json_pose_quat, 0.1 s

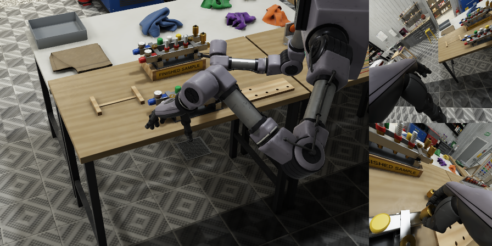R 388 -465 113, 1 0 -100, -12 -99 -1, 25, tips 16 27 124, 22 66 125, 5 67 125, -12 43 56, -28 40 51. L 480 400 458, 0 0 -100, -82 57 0, 96, tips 15 12 123, 26 -105 124, 5 -106 125, -16 -106 122, -40 -102 103. Base. Camera 334 1490 1335, 8 -79 -61, -99 -10 -1
{"right": {"position": [0.388, -0.465, 0.113], "rotation": [0.002, -0.998, 0.061, -0.007], "gripper": 0.025, "thumb": [0.016, 0.027, 0.124], "index": [0.022, 0.066, 0.125], "middle": [0.005, 0.067, 0.125], "ring": [-0.012, 0.043, 0.056], "little": [-0.028, 0.040, 0.051]}, "left": {"position": [0.480, 0.400, 0.458], "rotation": [0.001, 0.462, -0.887, 0.001], "gripper": 0.096, "thumb": [0.015, 0.012, 0.123], "index": [0.026, -0.105, 0.124], "middle": [0.005, -0.106, 0.125], "ring": [-0.016, -0.106, 0.122], "little": [-0.040, -0.102, 0.103]}, "base": [0.000, 0.000, 0.000]}

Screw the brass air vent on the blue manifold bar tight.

{"right": {"position": [0.386, -0.466, 0.113], "rotation": [0.000, -0.981, 0.195, -0.001], "thumb": [0.014, 0.027, 0.124], "index": [0.022, 0.067, 0.125], "middle": [0.005, 0.068, 0.125], "little": [-0.027, 0.039, 0.051]}}
